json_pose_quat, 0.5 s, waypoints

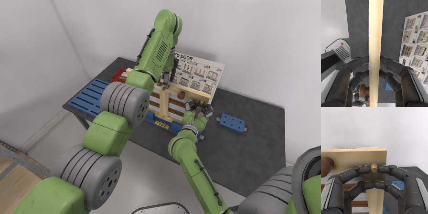R 503 -257 1006, 81 -56 -14, -57 -82 0, 9, tips 19 -12 131, 18 12 131, -18 5 131, -18 -6 131. L 618 -114 1056, 0 0 -100, 82 -57 0, 15, tips 19 15 146, 18 -16 145, -18 -16 145, -18 15 146. Base. Head -9 52. Camera 109 -13 1531, 61 -9 -78, -15 -99 0
{"right": {"position": [0.503, -0.257, 1.006], "rotation": [0.196, 0.721, -0.226, 0.625], "gripper": 0.009, "thumb": [0.019, -0.012, 0.131], "index": [0.018, 0.012, 0.131], "middle": [-0.018, 0.005, 0.131], "ring": [-0.018, -0.006, 0.131]}, "left": {"position": [0.618, -0.114, 1.056], "rotation": [0.000, -0.886, -0.464, 0.000], "gripper": 0.015, "thumb": [0.019, 0.015, 0.146], "index": [0.018, -0.016, 0.145], "middle": [-0.018, -0.016, 0.145], "ring": [-0.018, 0.015, 0.146]}, "base": [0.000, 0.000, 0.000], "head": [-0.150, 0.900]}

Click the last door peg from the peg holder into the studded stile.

{"right": {"position": [0.502, -0.256, 1.006], "rotation": [0.196, 0.721, -0.225, 0.625], "gripper": 0.030, "thumb": [0.019, -0.021, 0.131], "index": [0.018, 0.024, 0.131], "middle": [-0.018, 0.020, 0.130], "ring": [-0.018, -0.020, 0.130]}, "left": {"position": [0.617, -0.114, 1.058], "rotation": [0.001, -0.885, -0.465, 0.001], "gripper": 0.000, "thumb": [0.019, -0.018, 0.127], "index": [0.018, 0.027, 0.116], "middle": [-0.018, 0.027, 0.116], "ring": [-0.018, -0.027, 0.117]}}
